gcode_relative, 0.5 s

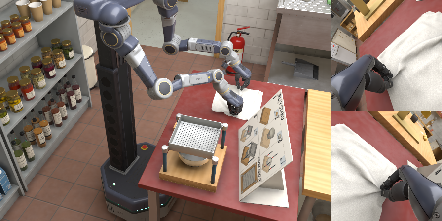R 532 102 16, 0 -1 -100, 98 21 0, 0, tips 15 36 126, 24 47 125, 7 49 126, -10 41 66, -21 39 60. L 493 324 16, 0 0 -100, -100 -7 0, 2, tips 14 -32 126, 24 -51 126, 7 -48 126, -10 -41 66, -21 -39 60. Base. Camera 916 -1296 1205, -37 67 -64, 88 48 0

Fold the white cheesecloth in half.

T1 G91 G1 X-0.4 Y1.9 Z29.4
T1 M100 (thumb) 0.7 10.2 -4.1
T1 M100 (index) -1.7 -4.7 -1.7
T1 M100 (middle) -1.1 -5.6 -3.1
T1 M100 (ring) 0.1 -0.2 -4.4
T1 M100 (little) 1.1 0.5 -4.4
T2 G91 G1 X0.8 Y-1.2 Z29.3 A0.0 B0.0 C0.0 S0.0
T2 M100 (thumb) 0.7 -10.5 -3.4
T2 M100 (index) -1.3 6.1 -2.7
T2 M100 (middle) -0.7 4.9 -2.6
T2 M100 (ring) 0.0 0.1 -1.7
T2 M100 (little) 0.1 0.1 -1.6
